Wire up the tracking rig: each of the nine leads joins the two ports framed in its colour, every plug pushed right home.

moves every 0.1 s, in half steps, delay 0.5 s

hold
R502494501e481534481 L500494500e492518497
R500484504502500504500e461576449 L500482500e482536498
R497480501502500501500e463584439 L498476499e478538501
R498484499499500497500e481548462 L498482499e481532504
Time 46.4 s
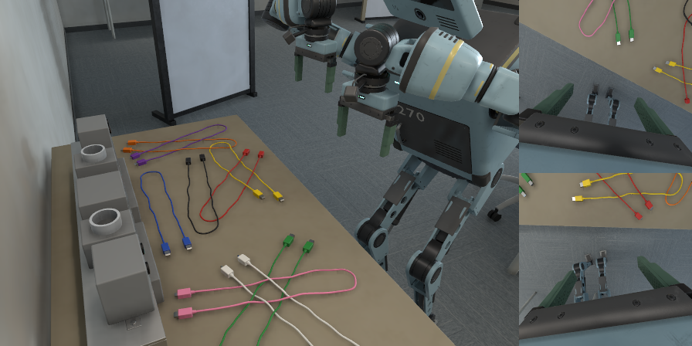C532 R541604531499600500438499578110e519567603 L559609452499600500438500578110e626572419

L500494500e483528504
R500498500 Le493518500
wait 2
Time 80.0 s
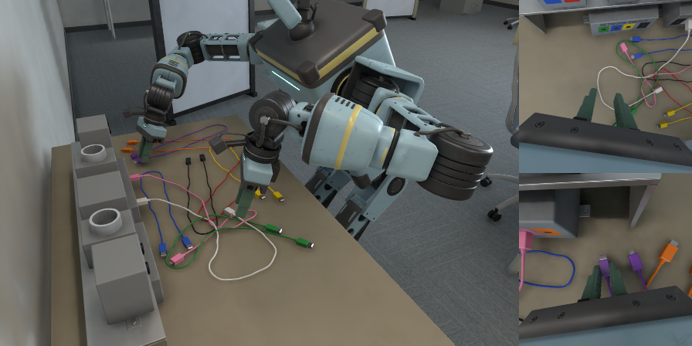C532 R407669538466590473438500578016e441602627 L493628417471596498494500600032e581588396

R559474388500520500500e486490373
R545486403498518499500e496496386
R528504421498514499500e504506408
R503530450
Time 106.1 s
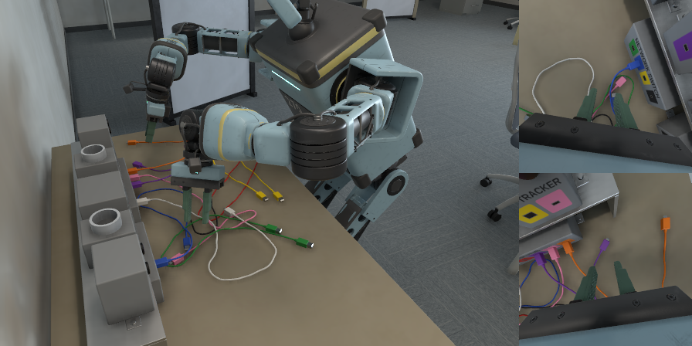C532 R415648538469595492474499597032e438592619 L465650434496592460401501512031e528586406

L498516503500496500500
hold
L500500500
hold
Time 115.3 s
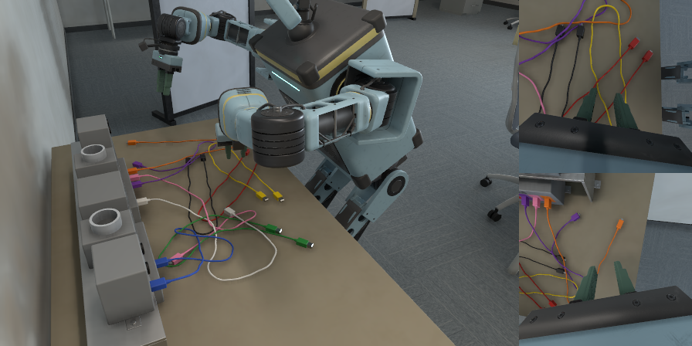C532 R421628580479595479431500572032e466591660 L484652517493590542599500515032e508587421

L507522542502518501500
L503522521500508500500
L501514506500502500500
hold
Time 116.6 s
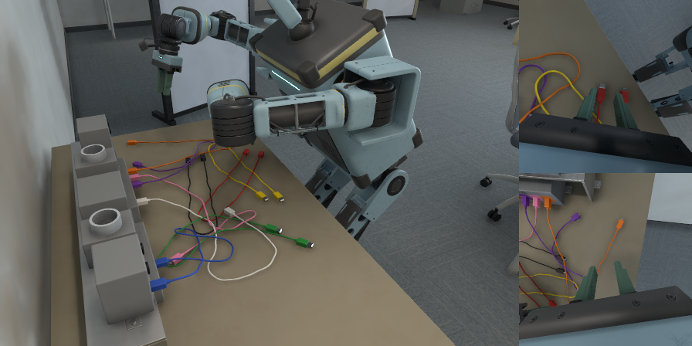C532 R421628580479595479431500572032e466591660 L491661554516590540593500464032e488597457

L498522499500498500476e500506500
L498512499e500502500
hold
L500500500
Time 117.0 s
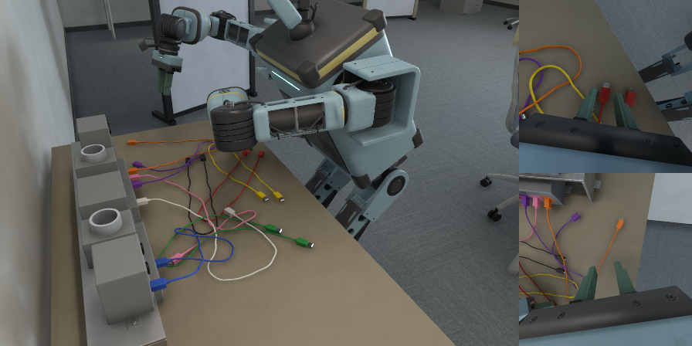C532 R421628580479595479431500572032e466591660 L490668554514590541594500467032e488601457

L500496500
L500480500
L497460498500498500500
L491446492500488500500
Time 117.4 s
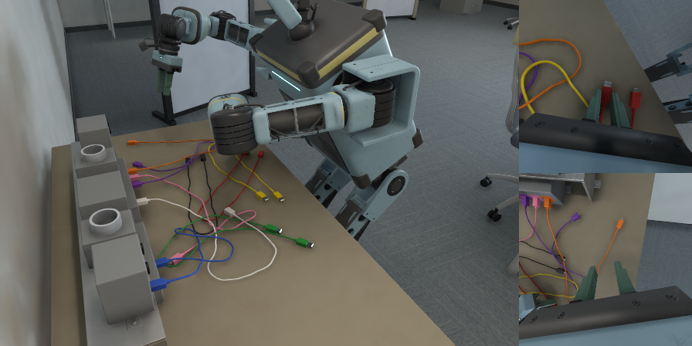C532 R421628580479595479431500572032e466591660 L489672554514590541595500468016e488603457

L485440483500478500500
L469442471500462500500e512452463
L455446460501446498500e518450452
L449452454501440498500e520454456
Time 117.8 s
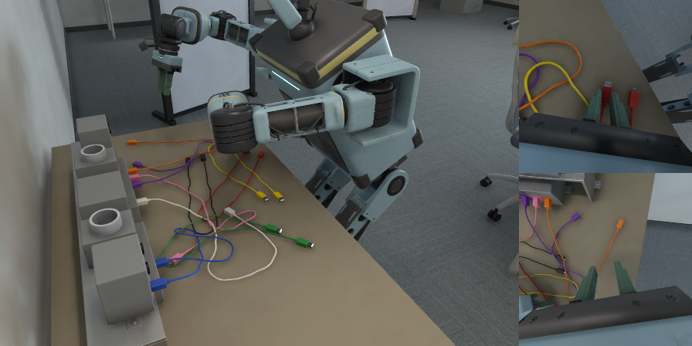C532 R421628580479595479431500572032e466591660 L489669554514590541595500469016e488602457

L447456450500438500500e522454457
L446464447500438500500
L443472445500438500500
L440482441500436500500
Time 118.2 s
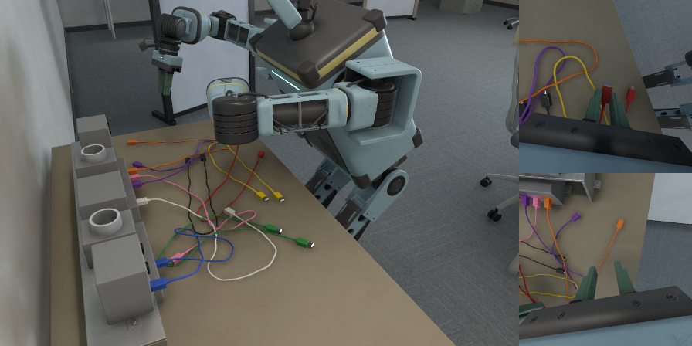C532 R421628580479595479431500572032e466591660 L484657549504590543600500490016e490593452

L438488437500436500500
L437494435500438500500e516484479
L436500433500438500500
L437502432500436500500
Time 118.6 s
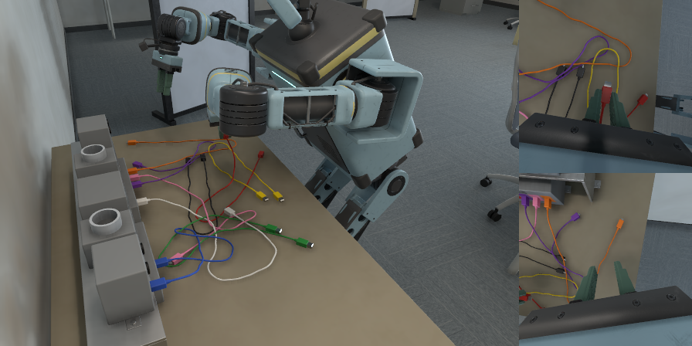C532 R421628580479595479431500572032e466591660 L472648538484590541593500536016e494584442

L440504434500438500500
L438506433500438500500
L441510432500438500500e497502505
L443514433499436502500e494498510
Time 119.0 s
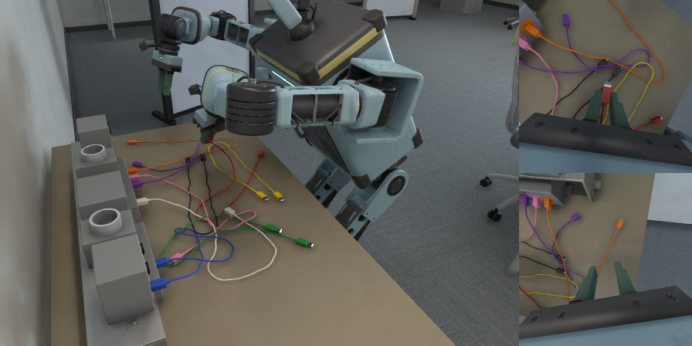C532 R421628580479595479431500572032e466591660 L459645524467589530567500575016e498581436

L444516434497438501500
L446518435498438499500
L448522439500442500500
L454530450499454502500
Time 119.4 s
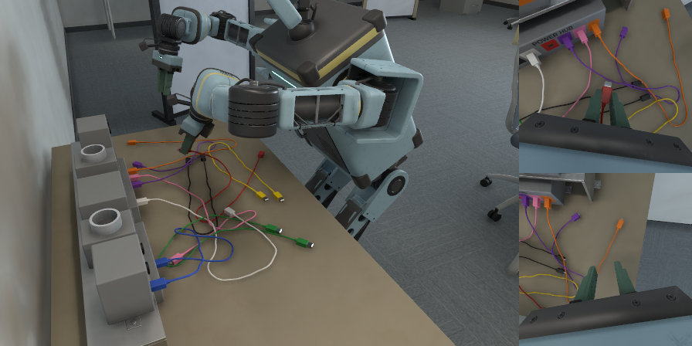C532 R421628580478595479431500572032e466591660 L447646512457589514531499595016e499581434

L461538461499468502500e486524519
L467546474499484502500e488526516
L472550485500496500500e490532512
L480542490e495524508
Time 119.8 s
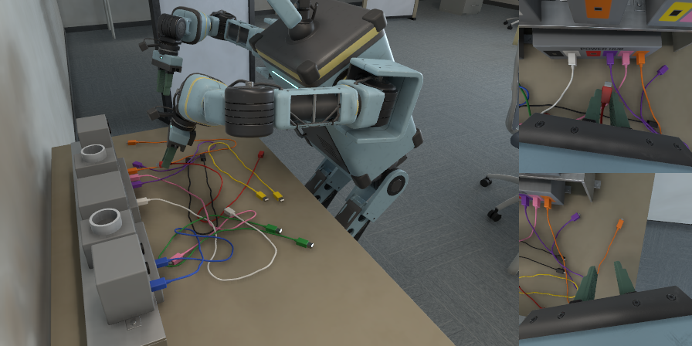C532 R421628580478595479431500572032e466590660 L433650495456589490479500598016e497582437

L487530494
L492516497
L492506497
hold
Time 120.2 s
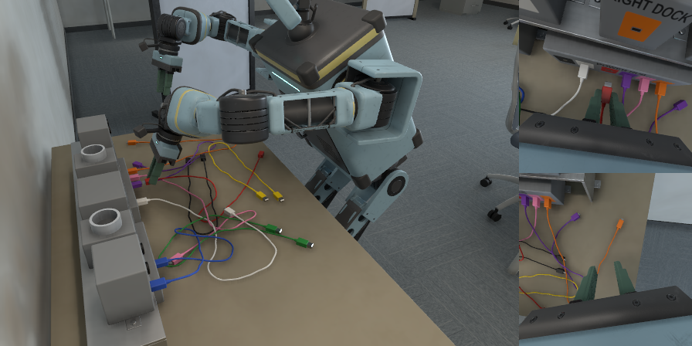C532 R421628580479595479431500572032e466591660 L425659488458589481460500591016e495588440

hold
hold
L500500500
L498500499
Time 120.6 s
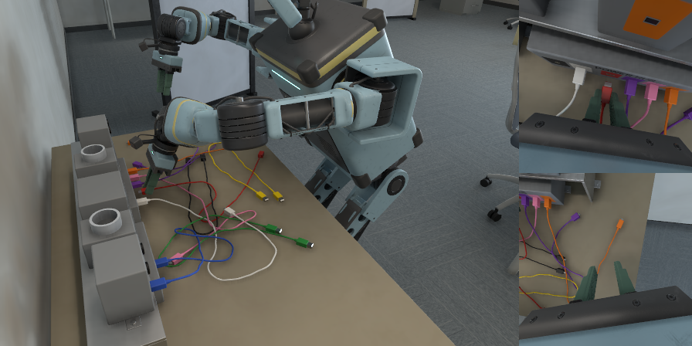C532 R421628580479595479431500572032e466590660 L422664486458589481460500591016e494592442

L494498498500498500500
L489498498
L484498495
L484500492499500502500
L482500491
L479500489
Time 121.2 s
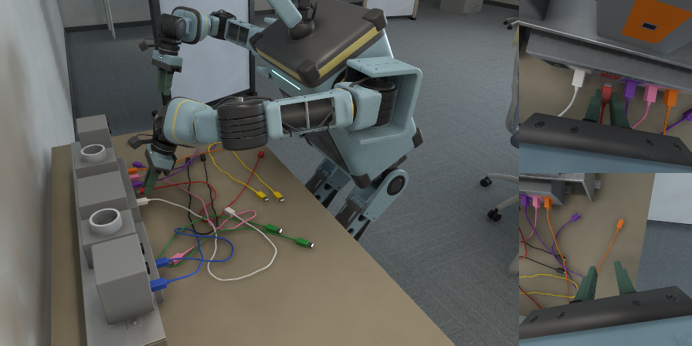C532 R421628580479595479431500572032e466590660 L422664486458589482460500592016e494592442

L474500488
L471500486
L472500487
L479500492
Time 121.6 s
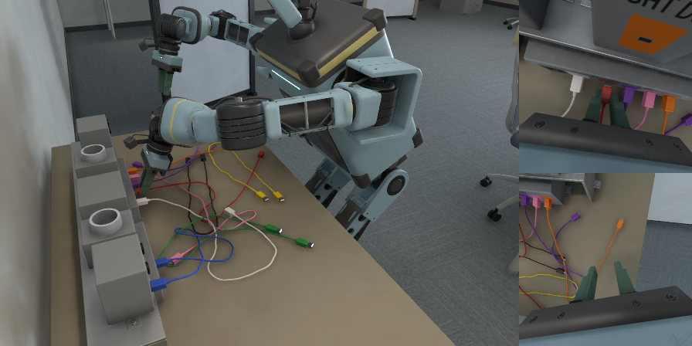C532 R421628580478595479431500572032e466590660 L420664486459589481459500591016e493593443

L490500496
L500500500
L503500502
hold
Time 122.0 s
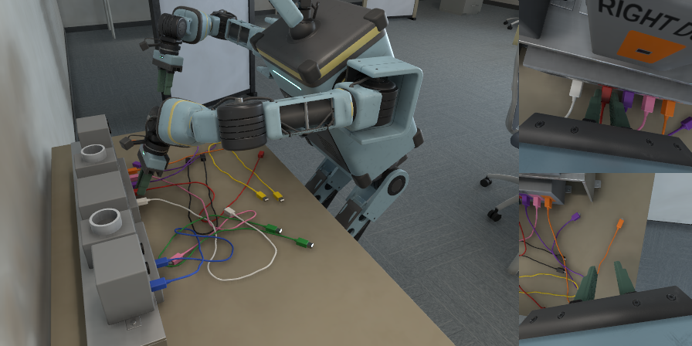C532 R421628580478595479431500572032e467590660 L418664485460590481459501591016e493593444

hold
R488510497499508502500 L502498501500500500516
R471524494498516503500 L505496503
R451544488497528505500 L516484508
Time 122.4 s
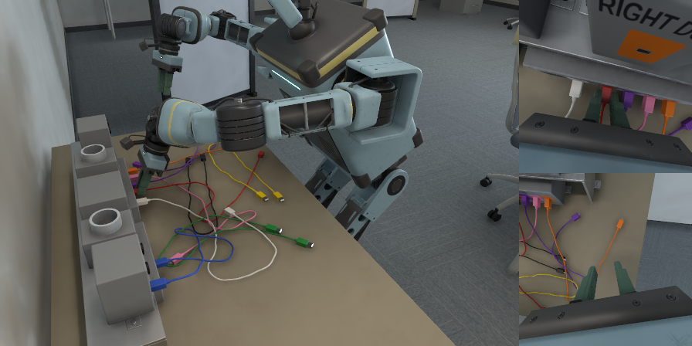C532 R421628580479595479431500572032e466590660 L418664485459589481459501591016e493593444

R434560485496540507500 L528472508e509470486
R423572480496548510500 L543462499501502498500
R418574479496550510500 L557456481500504496500
R425570481496548510500e456510453 L570458452500508496500
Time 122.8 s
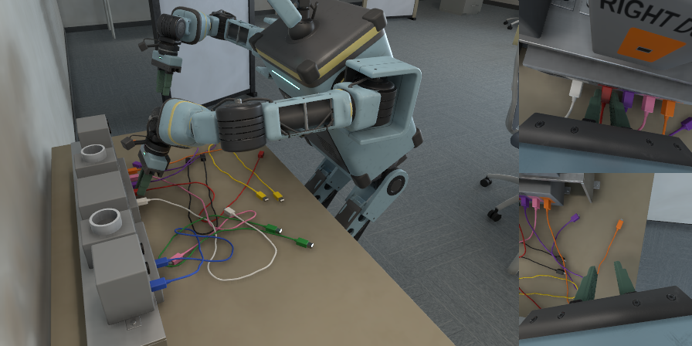C532 R420629580478595479433500574032e466590659 L418664485458589481459500591022e493593443

R433562486498542511500e460510454 L580460425503512495500e571464405
R448550489499532509500 L587462411504512493500e588470402
R461544490498524506500 L589460407502514494500e603470404
R477538495500514504500 L589462407502514494500
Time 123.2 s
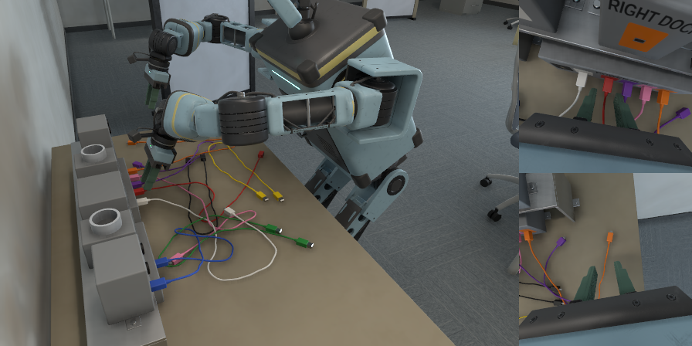C532 R406641577468593484455500589032e460593654 L424658486458589481459500591032e495588440

R491528499501506503500 L588462409503512492500
R497512501 L589460407503512492500
R500504500 L589462407501514491500e631496443
L587464406500514493500e635500455
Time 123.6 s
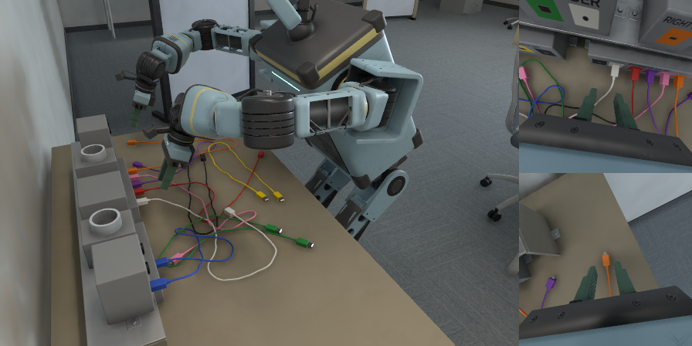C532 R392654573459591494484500599032e451595644 L440649472460590486466500594032e509581422

L587462406500514493500e637508466
L588462409502512494500e632520479
L584464411502512494500e622526490
L573468421500512493500
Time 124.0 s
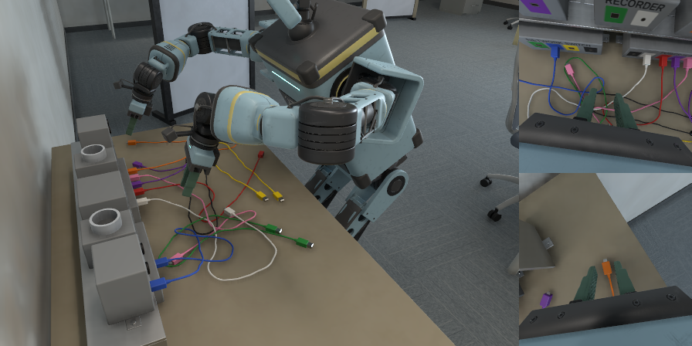C532 R389660573457590496491500600032e449597641 L459641452463592491476500597032e534578404

L559474436500510493500
L542482456500506496500
L525488471
L511494486
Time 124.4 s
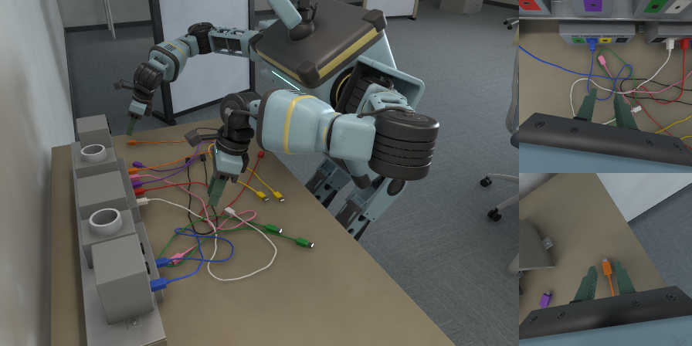C532 R389660573457590496491500600032e449597641 L478633433466594495485500599032e563580397

L503498495498500499500
hold
hold
R502518501
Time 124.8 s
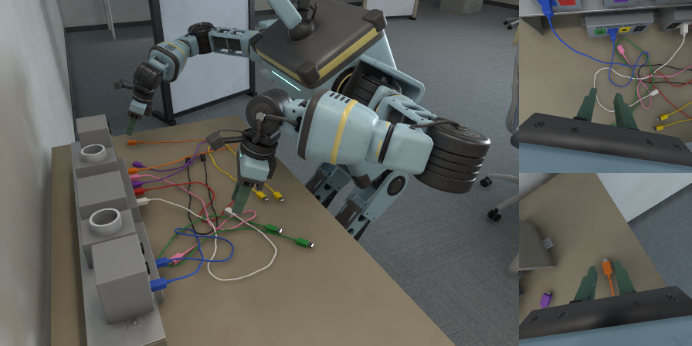C532 R389660573457590496491500600032e449597641 L492627419469595498493500600032e581585396

R503534499500498500500
R503542499500496500500
R503538499500496500500
R503530499
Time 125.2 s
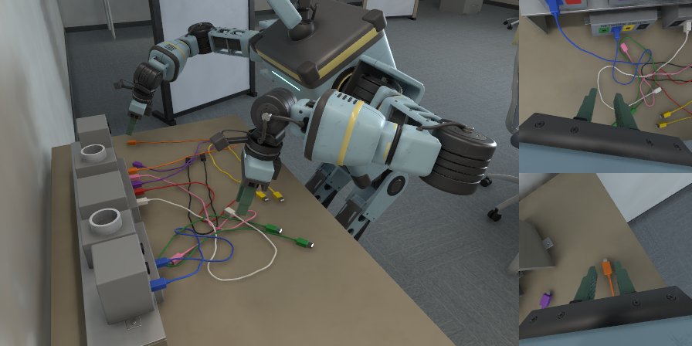C532 R389660573457590496491500600032e449597641 L493627417470595498493500600032e582586397

R503522499500500500476
R501512498
hold
hold
